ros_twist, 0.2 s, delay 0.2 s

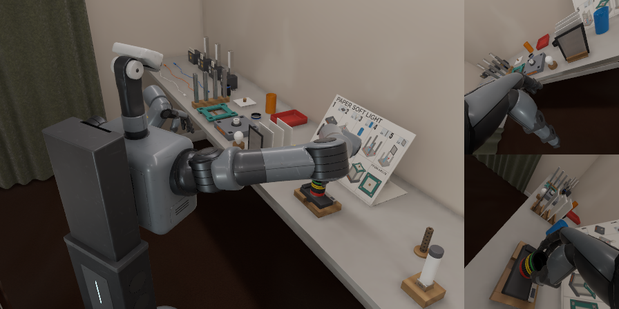R 557 -346 107, 0 -1 -100, 62 79 -1, 44, tips 17 17 123, 26 78 125, 6 78 124, -13 42 57. L 456 208 170, 0 0 -100, -100 0 0, 96, tips 17 13 122, 29 -106 123, 6 -107 125, -18 -107 121. Base. Camera -592 -726 902, 72 47 -51, 55 -84 0

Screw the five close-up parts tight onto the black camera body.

right_twist: {linear: {x: 0.000, y: -0.005, z: -0.001}, angular: {x: -0.02, y: 0.01, z: -1.11}}
right_gripper: {position: 0.029}
right_thumb: {thumb_x: 0.000, thumb_y: 0.000, thumb_z: 0.000}
right_index: {index_x: 0.000, index_y: 0.000, index_z: 0.000}
right_middle: {middle_x: 0.000, middle_y: 0.000, middle_z: 0.000}
right_ring: {ring_x: 0.000, ring_y: 0.000, ring_z: 0.000}
left_twist: {linear: {x: 0.000, y: 0.000, z: 0.000}, angular: {x: 0.00, y: 0.00, z: 0.00}}
left_gripper: {position: 0.096}
left_thumb: {thumb_x: 0.000, thumb_y: 0.000, thumb_z: 0.000}
left_index: {index_x: 0.000, index_y: 0.000, index_z: 0.000}
left_middle: {middle_x: 0.000, middle_y: 0.000, middle_z: 0.000}
left_ring: {ring_x: 0.000, ring_y: 0.000, ring_z: 0.000}
cmd_vel: {linear: {x: 0.000, y: 0.000}, angular: {z: 0.00}}
